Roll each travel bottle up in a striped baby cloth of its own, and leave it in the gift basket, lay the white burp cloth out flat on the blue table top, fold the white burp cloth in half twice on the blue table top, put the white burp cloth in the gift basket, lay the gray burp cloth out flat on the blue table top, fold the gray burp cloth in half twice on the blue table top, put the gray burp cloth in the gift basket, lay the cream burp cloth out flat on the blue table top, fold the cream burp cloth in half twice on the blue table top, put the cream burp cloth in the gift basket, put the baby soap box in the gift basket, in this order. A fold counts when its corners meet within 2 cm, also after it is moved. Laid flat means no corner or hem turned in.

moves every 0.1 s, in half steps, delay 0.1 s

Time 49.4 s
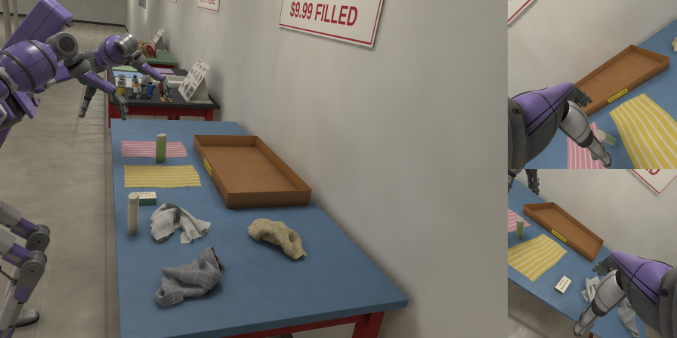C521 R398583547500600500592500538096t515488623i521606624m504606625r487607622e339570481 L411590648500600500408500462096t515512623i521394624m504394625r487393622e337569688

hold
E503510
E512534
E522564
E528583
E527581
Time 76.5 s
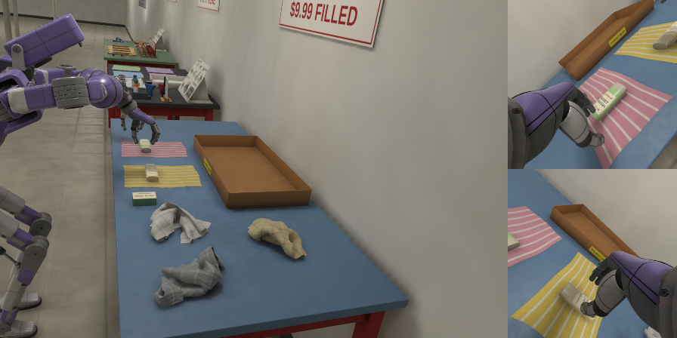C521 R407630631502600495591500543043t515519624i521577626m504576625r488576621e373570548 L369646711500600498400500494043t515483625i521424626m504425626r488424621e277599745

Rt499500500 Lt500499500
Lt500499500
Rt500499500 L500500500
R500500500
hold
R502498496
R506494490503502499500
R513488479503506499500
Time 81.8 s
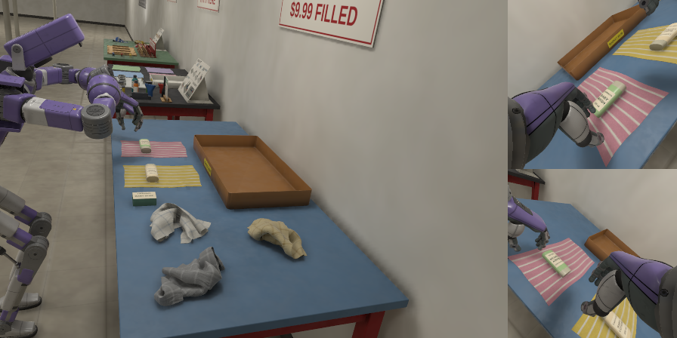C521 R382621659498600503581500558042t515518624i521575626m504575625r488576621e383598574 L368646712500600497400500495042t515482625i521424626m504425626r488424621e275598745

R500506504 L497500501500502500500i500501500r500501500
R497514512500498500500t500501500i500499500r500499500 Lt500499500m500501500
R494524519m500499500 L495502502500502500500
R492532525500496500500t500502500i500498500m500498500r500498500 L492504503498502499500i500501500r500502500
R492538531502496501500t500504500i500497500 L490508504498504499500t500499500m500501500
R491544533501496503500t500501500i500498500m500498500r500498500 L490510504t500498500i500502500m500502500
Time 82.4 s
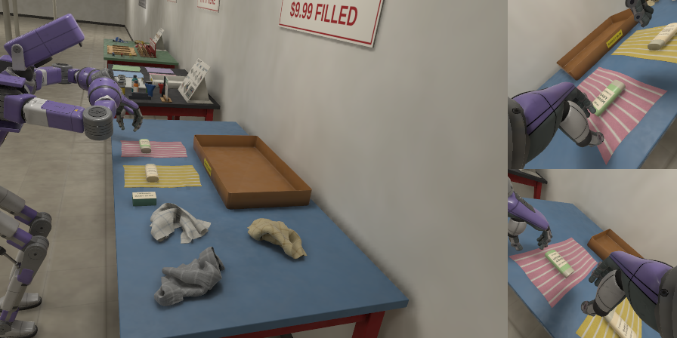C521 R380627663498600503580500560039t515520624i521574626m504574625r488575621e383602578 L366647713500600496400500497040t515481625i521426626m504426626r488426621e273598745

R491550533502496501500t500503500i500497500 L490512504499504502500t500495499i500503499m500502499
R490552530500496500500t500499500i500499500m499500500r500498500 L491514505t500498500i500502500m500502500r500501500
R491554529500496500500t500501500m500499500 L492518503498502499500t500496500i500503500
R491556529t499500500i500499500m500499500e495524517 L492522503498502499500t500499500i501501500m500501500
R492554525502498501500t500505499i500497499 L495522502r500502500
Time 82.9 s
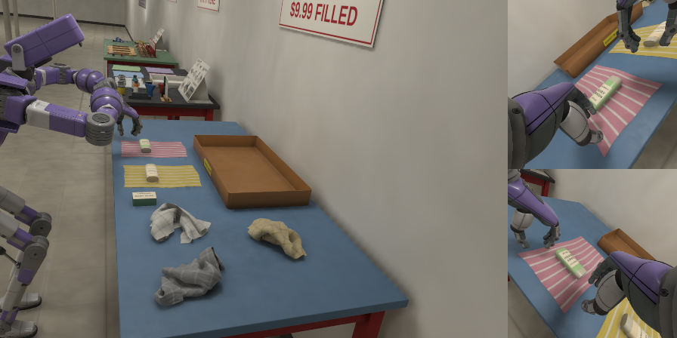C521 R378640671497600503578501563035t515522624i521571626m504572625r488572621e381610583 L364651714500600495400500500033t515477624i521429625m504429625r488427621e270599745

R492556520t500502500i500499500m500498500r500499500 L495524502i500501500
R493558517t500503500i500498500m500499500 L497526501m500501500
R494558515t500499500i500501500m500499500 L497526501500502500500
R495552513t500499500 L500528500
R497544507 L500528500
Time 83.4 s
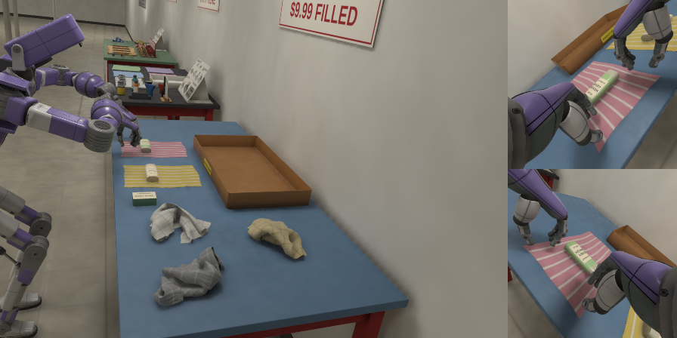C521 R376655676496600504578500563031t515524624i521569625m504571625r488571621e379618586 L363657714500600495400500501031t516477624i521430625m504430625r488429621e269601745

R498536506 L501524498
R498524504 L500518500
R499512502e501500498
R500504500 L500502500
hold
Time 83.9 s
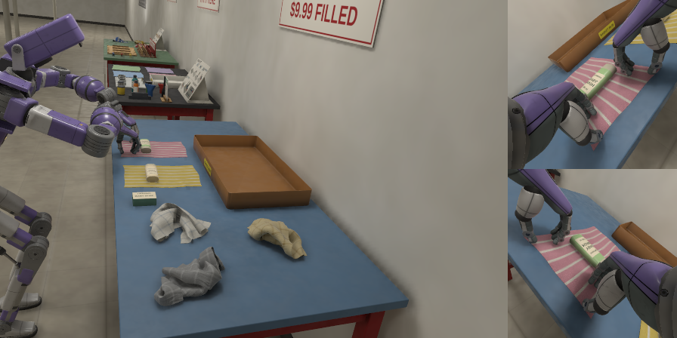C521 R376662678496600504578500563031t515524624i521570625m504570625r488571621e378620586 L363662714500600495400500501031t516477624i521431625m504430625r488429621e270603745

hold
R500502500 L500502500
R500504500 L500504500
R500506500 L500506500
R500506500 L500506500
R500506500 L500506500
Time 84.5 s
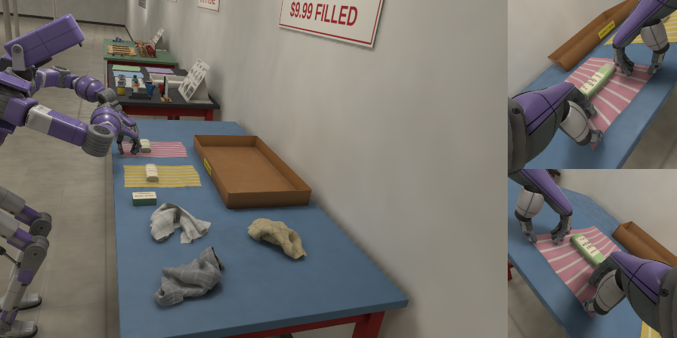C521 R376663677496600504578500563031t515524624i521570625m504570625r488571621e378621586 L363663714500600495400500501031t516477624i521431625m504430625r488429621e270603745

R500506500 L500506500
R498506499 L500506500
R498506499 L498506499
Rt500505499i500498499m500499500r500496500 Lt500496499i500503499m500501500r500505500
Rt502518496i500490498m500495499r500494500 Lt501483496i500510498m500504499r500506500
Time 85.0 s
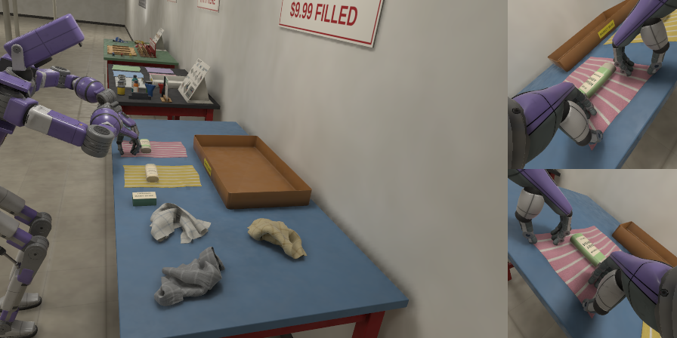C521 R376663678497600504578500563030t515524624i521569625m504570625r488570621e378621586 L363663714500600495400500501030t515476624i521431625m504430625r488430621e270603745

Rt503529490i500484496m500492498 L500506500t503472491i500516496m500508498
Rt503528488i500484495m500491497r500497500 L500506500t503473490i500515495m500509498r500503500
Rt502517492i500489496m500492498r500496500 Lt502482493i499511496m500508498r500504500
R500504500t501506499i499494499m500496500 L497504501t498520507i500490503m500496503r500498500
R500500500t501502501i499494499r500496500 L500500500500500500500t498521507m500493504
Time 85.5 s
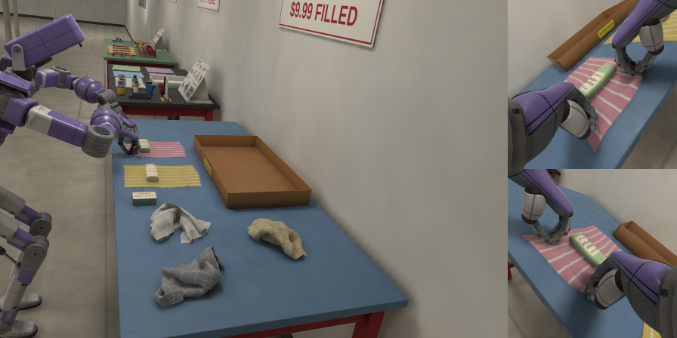C521 R376664678497600504578500563000t516548617i521559623m504560622r488563621e378621586 L363664714500600495400500501000t516454619i520442623m504439623r488436621e270604745

Rt501503500i499493498m500498501r500496500 Li501491503m500492504r499496501
Rt501504499i500491497m500497500r500495500 Lt499508502i501494502m500492503
Rt501505499m500497500 Lt500505501i500497501
Ri500490497m500497499 Lt500505501m500493502
Rt501503500i499492498m500498500r500498500
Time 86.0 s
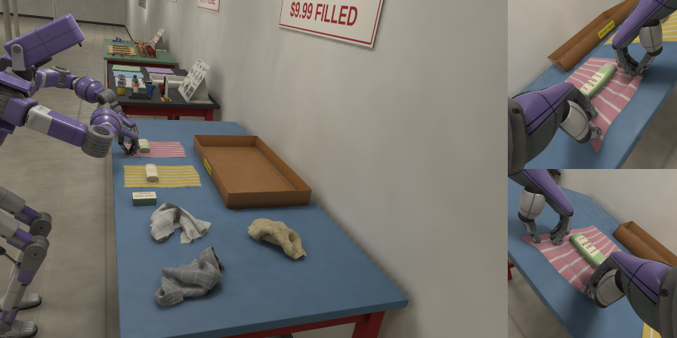C521 R375663677497600504578500563000t516547619i521558624m504558623r488557621e378621586 L363663714500600495400500501022t515471624i521434626m504434625r487432622e270603745

Rt500500501i499494499m500499500 Lt500505501i500498500m500493502
Rt500496502i499496499m500500501r500498500 Lt500505501
Rt500495503i500497500 Li500498500
Rt500495502i500499500r500498500 Lt500506501
Lm499494503
Rt500497501m500500501r500498500
Rt500497501 Lt500506501i500501500
Rt500497501i500501501
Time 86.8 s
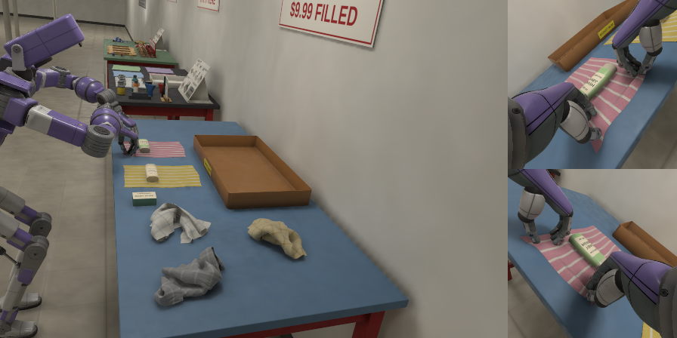C521 R376663677497600504578500563001t515540623i521556624m504557624r488553622e378621586 L363663714500600495400501502025t515473624i521432626m504434625r487432622e270603745

Rm500501501 Lt501504501
Rt500498501
Lm500493502
Lt501503500
Rr500499500 Lt501501500i500501500m500496502r500502500
Rt500498500r499500500 Lt501495499i500503499m500501500r500506500
Rt500496500i500503500m500502500r499504500 Lt501486497i500507498m500504499r500507500
Rt500494501i500504500m500504501r500509500 Lt502478493i500511497m500507498
Rt500494501i500505500r500509500 Lt502480493i500510497m500506498
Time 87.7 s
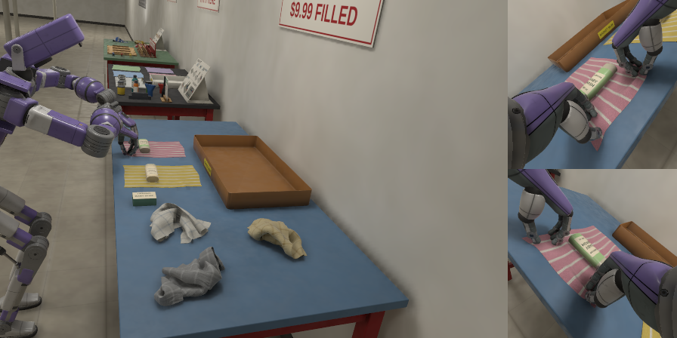C521 R376663677497600504578500563005t515537623i521557625m504558624r487555621e378621586 L363663714500600495400500502013t516465623i521439624m504436625r487439622e270603745

Rt500494501m500505501 L500504500t501491497i500505499m500504499r501502500
R500506500i501503501r500502500 L500504500t498517505i500492503m500495502r500495500
R500500500t499495501i500501501 L500500500m500493503r500494499
Rm500503501 Li500493502m500492503r500493499
Rt499496501m500502501 Li500495501m500493502r500498500
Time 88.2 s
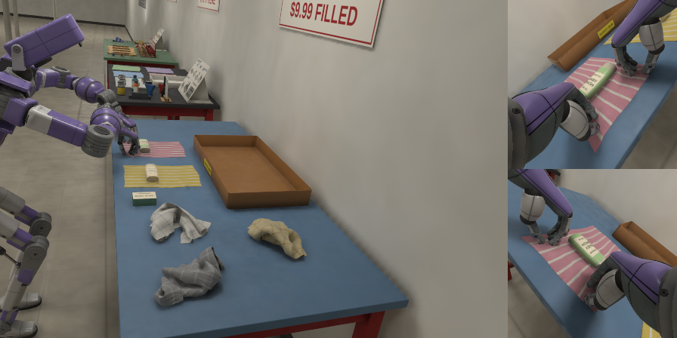C521 R375663677496600504578500563016t515532624i521562626m504562625r487562621e378621586 L363663714500600495400500501015t515468623i521438625m504437625r487435621e270603745

Rm500500501 Li500496501m499494502
Lt500502501
Rt500499500 Li500497500
hold
Rt500501500
Rt500506500i500494500m500495500r500496500 Lt500496500i500505500m500503501r500505500
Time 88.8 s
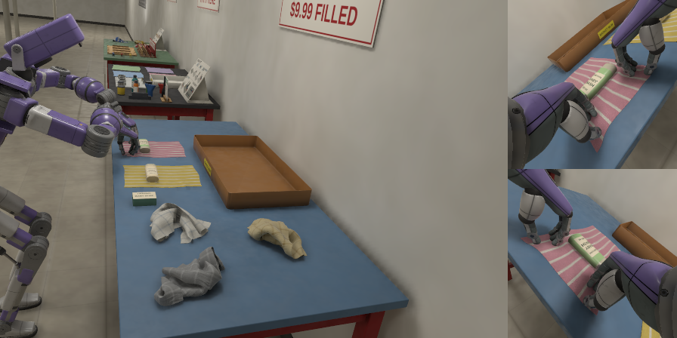C521 R376663677497600504578500563017t515530625i521562626m504562626r487562621e378621586 L363663714500600495400500502022t515471624i521433625m504435625r487434622e270603745

R500504500t500507500i500493500r500495500 Lt500495500m500504500
R500506500t500507500i500493500m500494500r500495500 L502506501t500495500i500506500m500505500r500505500
Rt500507499i500492499m500495500r500495500 Lt500495500i500506500m500505500r500505500
Rt500506500i500492499m500495500r500495500 L500506500t500495500i500506500m500505500r500505500
R502508501t500506499i500493498m500494499r500495500 Lt500495500i500506500m500505500r500505500
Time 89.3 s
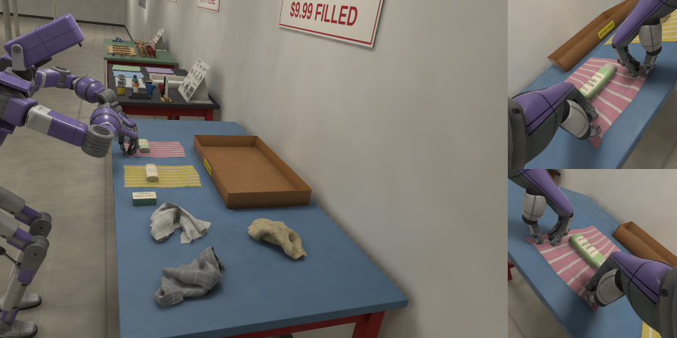C521 R375663677497600504578500563001t515537625i521552626m504554626r487554622e378621586 L363663714500600495400500502008t515465625i521442626m504441625r487442622e270603745

Rt500507499m500500499r500495500 Lt500494500i500506500m500505500r500505500
Rt501515495i499491497m500497498r500494500 L499508502t500494499i500507499m500505500r500505500
R500506500t503528488i498484493m500494497 Lt500493500i500507499m500505500r500506500
Rt505539480i497477489m501490496 L499506502t500494499i500506498m500505500r500506500
Lt500499499m500505500
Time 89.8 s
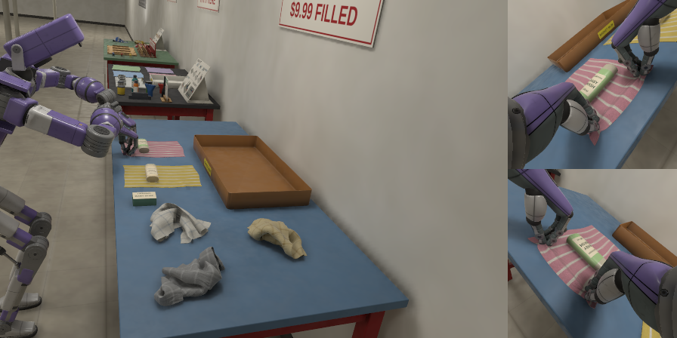C521 R375663677496600504578500563000t515541625i523551626m504550624r487547622e378621587 L363663714500600495400500502000t515459625i521448626m504448625r487450622e270603745

Lt501495498i499503499m500502499
R500506500m500491496 Lt502481493i499509497m501504498
Lt504469486i498516493m501507496
Lt505464481i498520490m501509495
Rt506535481
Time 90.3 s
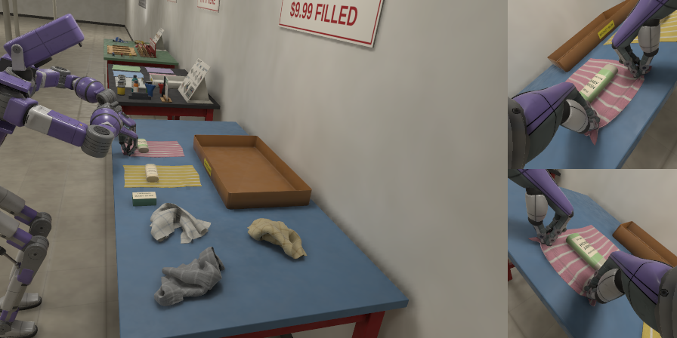C521 R375663678496600504578500563000t513543624i522550626m504550625r487547622e378621587 L363663714500600495400500502000t514455624i522450626m504450625r487453622e270603745

R503508499 Li497521489
L499508502
R503506499
Lm501510495
hold
L499506502
R503508499
Li497521490
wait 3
R503504499 L502504501
R504502500497500501500 L504500502500500504500
R506496500496500505500 L506496502500500506500
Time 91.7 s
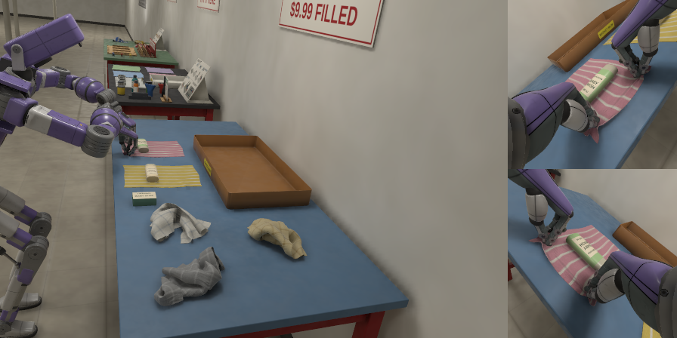C521 R376663678496600504578501563000t513543624i522550626m503551625r487547622e378621587 L363663714499600495400499502000t513453623i521449626m504449625r487453622e271603745

R508492501496500505500 L507490503500500506500
R507486503496500505500 L508484501500500506500t506469483
R507482503495500507500t507533482i496478489m502489494 L508480501501500509500
R509480504494500509500t507528484i497484491 L510480502501500509500
R509480504493500508500 L510482502501500509500
